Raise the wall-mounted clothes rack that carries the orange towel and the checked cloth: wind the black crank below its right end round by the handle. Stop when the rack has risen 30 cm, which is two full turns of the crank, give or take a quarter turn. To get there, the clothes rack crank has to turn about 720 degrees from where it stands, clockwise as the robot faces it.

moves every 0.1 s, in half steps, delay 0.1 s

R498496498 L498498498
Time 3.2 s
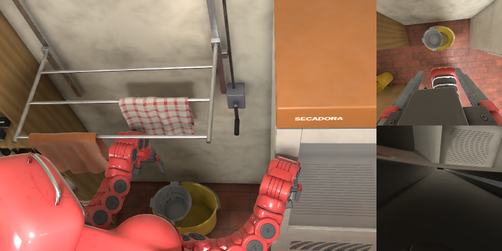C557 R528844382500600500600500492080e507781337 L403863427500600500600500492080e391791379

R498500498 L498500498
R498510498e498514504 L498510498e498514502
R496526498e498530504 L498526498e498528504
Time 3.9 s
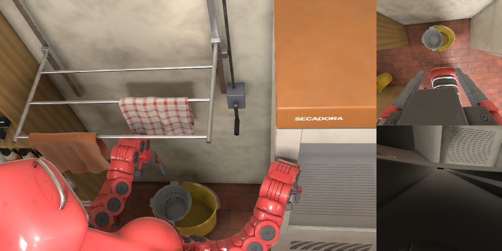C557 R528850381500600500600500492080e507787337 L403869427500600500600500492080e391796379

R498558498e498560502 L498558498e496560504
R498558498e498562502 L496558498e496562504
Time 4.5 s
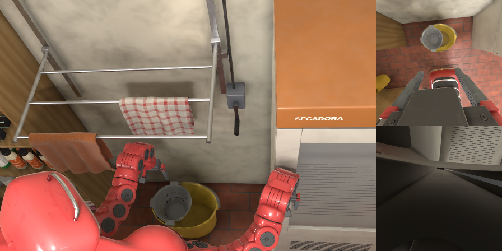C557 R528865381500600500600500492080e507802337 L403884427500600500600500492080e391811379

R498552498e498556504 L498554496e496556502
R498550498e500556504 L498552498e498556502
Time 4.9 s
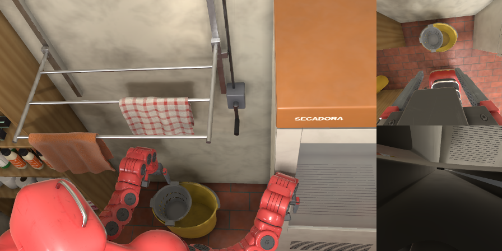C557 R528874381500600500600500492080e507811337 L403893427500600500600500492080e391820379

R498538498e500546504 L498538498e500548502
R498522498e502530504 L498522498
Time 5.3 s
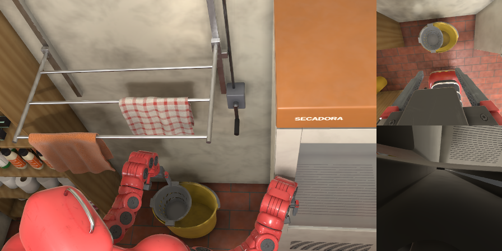C557 R528881381500600500600500492080e507818337 L403900427500600500600500492080e391828379

hold
R498500498
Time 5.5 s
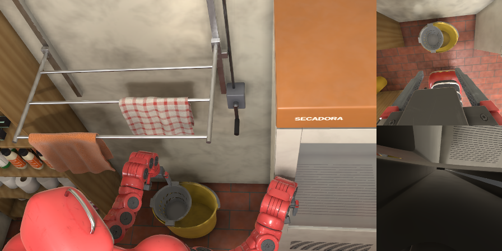C557 R528881381500600500600500492080e508819337 L403900427500600500600500492080e391828379

hold
hold
R474494504508500498500
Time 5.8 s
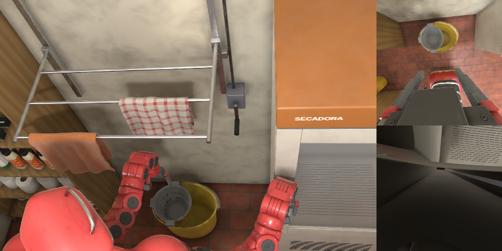C557 R528881381500600500600500492080e508819338 L403900427500600500600500492080e391828379

R446490511518500498500e497518454 Le498502504
R410486521530500496500
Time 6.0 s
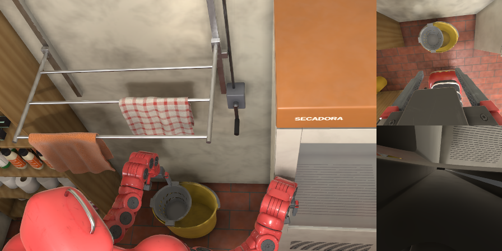C557 R528881382500600500600500492080e507819337 L403900427500600500600500492080e391828379

R384482534540500495500
R371480550544498497500
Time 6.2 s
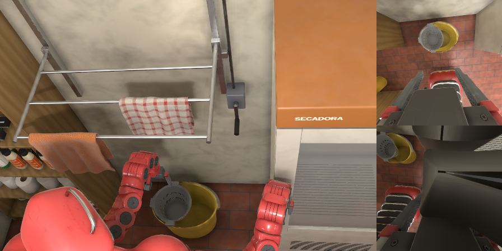C557 R522881383502600507600499491080e507821332 L403900427500600500600500492080e391828379

R367480570548498499500
R379478592548498499500
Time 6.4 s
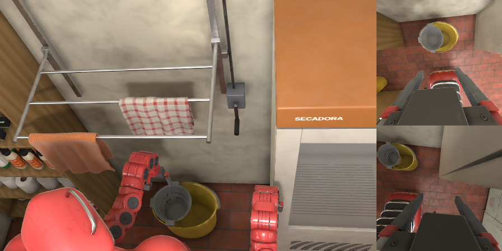C557 R516880385504599515600497491080e505823326 L403900427500600500600500492080e391828379

R394480610550498499500
R414480625550498499500
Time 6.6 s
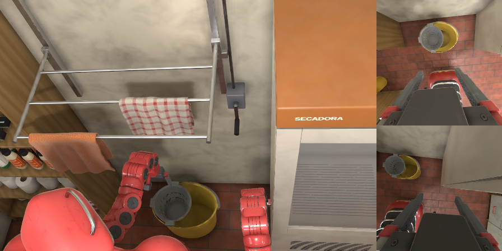C557 R503878393505595530600497492080e502825325 L403900427500600500600500492080e391828379

R432478637550498497500e451548537
R450480645550498497500e453548545 L498498498
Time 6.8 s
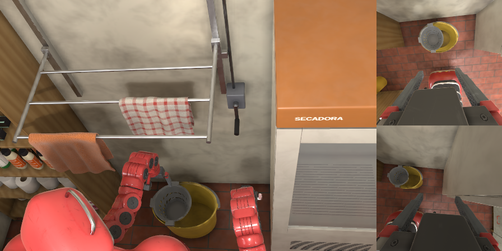C557 R496877402506591542600498491080e498827326 L403900427500600500600500492080e391828379

R464482649550498495500e457544549
R476484652550498495500
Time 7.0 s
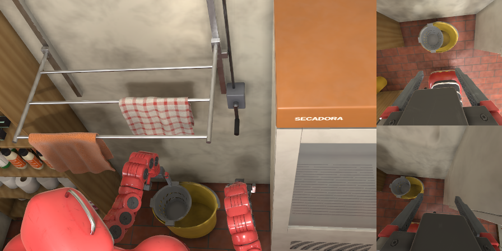C557 R492875413506585553600498491080e495831330 L403900427500600500600500492080e391828379

R486484652552498493500
R494482652552500493500
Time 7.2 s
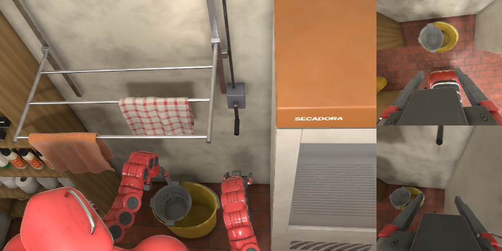C557 R490875425506577563600499492080e492834334 L403900427500600500600500492080e391828379

R500482646550500493500
R504486624544500493500
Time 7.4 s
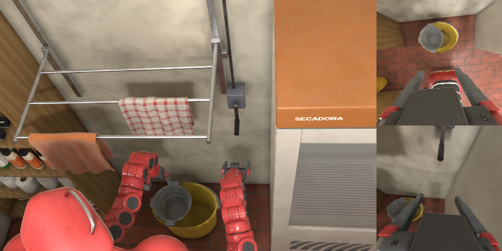C557 R489874435506571570600499492080e489837339 L403900427500600500600500492080e391828379

R503488598536500493500
R501492560524502494500
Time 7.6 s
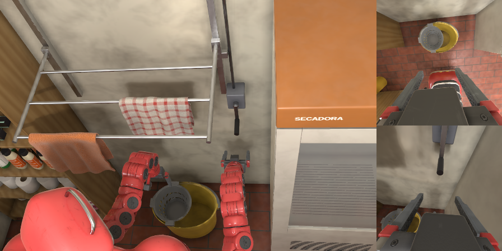C557 R489873449507559580600499492080e486840344 L403900427500600500600500492080e391828379

R498492530
hold
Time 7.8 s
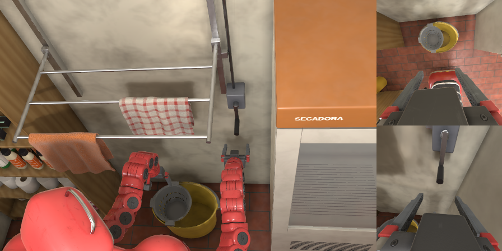C557 R490872456507552585600498492080e484842348 L403900427500600500600500492080e391828379

hold
hold
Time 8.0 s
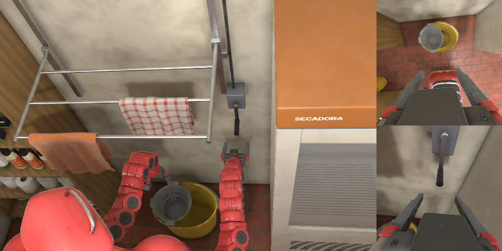C557 R490872457509551586600498492080e483843348 L403900427500600500600500492080e391828379

R498496500502500500500
hold
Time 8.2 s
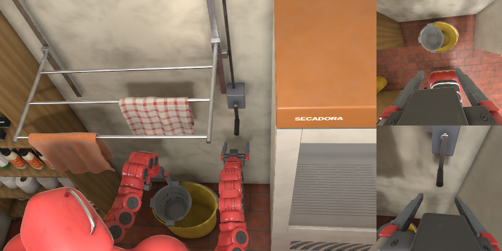C557 R490872457509550586600497491080e483843348 L403900427500600500600500492080e391828379

R500506510502500500480
R502522530
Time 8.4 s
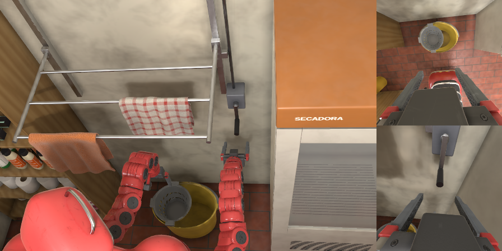C557 R490872457509550586600497491080e483843348 L403900427500600500600500492080e391828379

R505532562500500500468
R507532596
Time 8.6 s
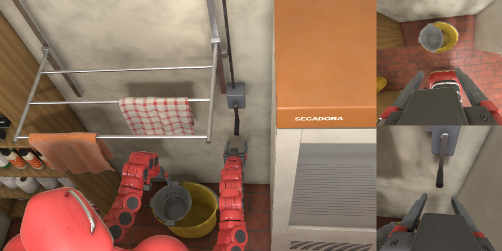C557 R490873460508549587600498492054e482844349 L403900427500600500600500492080e391828379

R508524608
R503512602
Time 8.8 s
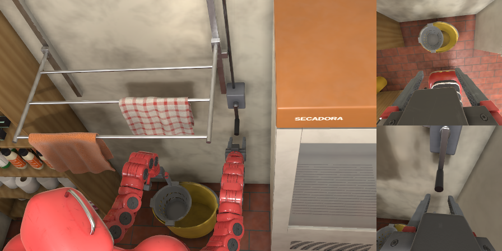C557 R491876467508549587600498492044e479844356 L403900427500600500600500492080e391828379

R499504576
R497500550
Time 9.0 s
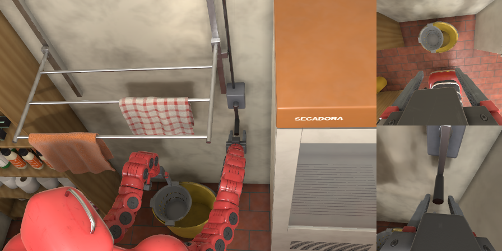C557 R492878476508549587600498492044e475843366 L403900427500600500600500492080e391828379

R496498526498502498472
R498496512
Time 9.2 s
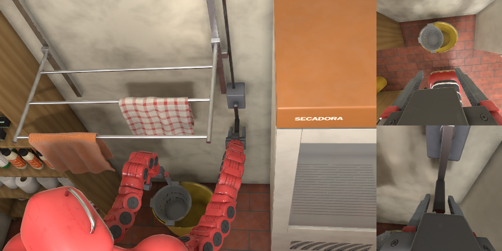C557 R492878480508549587600498492044e473841371 L403900427500600500600500492080e391828379

hold
hold
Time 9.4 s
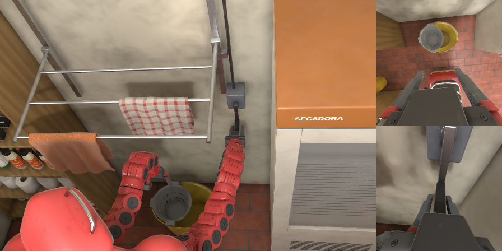C557 R491878481508550586600497492025e472840373 L403900427500600500600500492080e391828379

R498496500500500500500
hold
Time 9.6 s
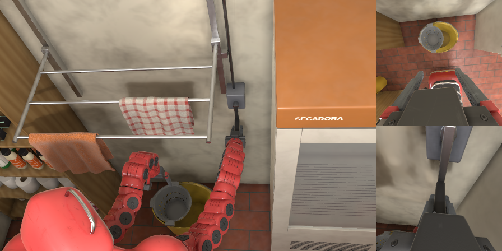C557 R492878481509550586600497492021e472840373 L403900427500600500600500492080e391828379

R498496500500500500493
hold
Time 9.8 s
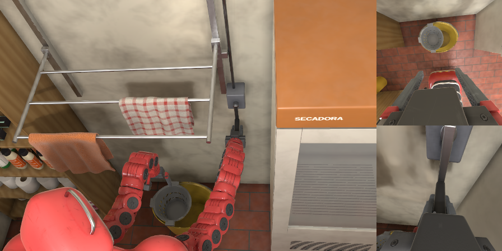C557 R492878481509550586600497492021e472840374 L403900427500600500600500492080e391828379

hold
hold
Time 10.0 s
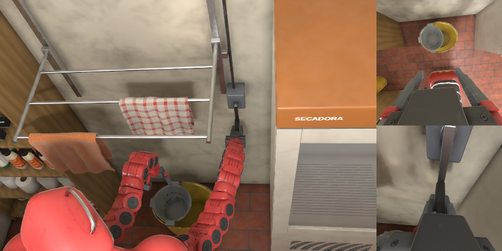C557 R492878481509550586600497492021e472840373 L403900427500600500600500492080e391828379

hold
hold
